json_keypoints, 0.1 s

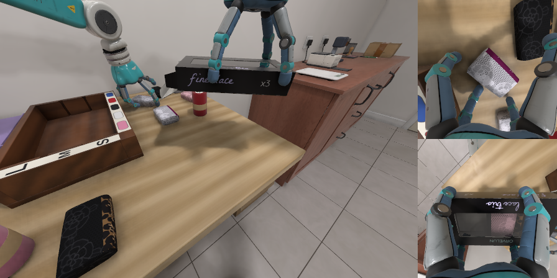R 432 -47 160, 1 2 -100, 71 70 2, 126, tips 0 -72 122, 72 0 122, 0 72 122, -72 0 122. L 613 256 20, 20 -5 -98, 95 -24 21, 103, tips 0 97 106, 63 0 123, 0 -19 122, -63 0 124. Base. Camera 163 3 214, 78 3 -62, 4 -100 0
{"right": {"points": [430.2, -49.3, 280.3, 379.8, -98.1, 158.5, 483.6, 4.6, 162.1], "thumb": [0.0, -72.2, 122.3], "index": [72.4, 0.0, 122.0], "middle": [0.0, 72.4, 122.0], "ring": [-72.3, 0.0, 122.1]}, "left": {"points": [588.5, 262.1, 137.1, 670.8, 241.1, 32.5, 554.7, 270.9, 7.0], "thumb": [0.0, 96.5, 106.4], "index": [63.3, 0.0, 123.3], "middle": [0.0, -19.5, 121.9], "ring": [-63.4, 0.0, 123.6]}, "base": [0.0, 0.0, 0.000]}

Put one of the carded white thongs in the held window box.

{"right": {"points": [430.1, -49.4, 280.5, 383.2, -94.6, 158.8, 480.1, 1.2, 162.2], "thumb": [-1.0, -57.2, 126.3], "index": [54.2, -4.0, 127.0], "middle": [-3.0, 52.4, 127.0], "ring": [-53.3, -4.0, 127.1]}, "left": {"points": [588.3, 261.2, 134.9, 671.7, 239.9, 30.5, 553.5, 270.2, 4.5], "thumb": [0.0, 98.5, 104.6], "index": [63.1, 0.0, 122.9], "middle": [0.0, -21.3, 123.2], "ring": [-63.7, 0.0, 123.5]}}
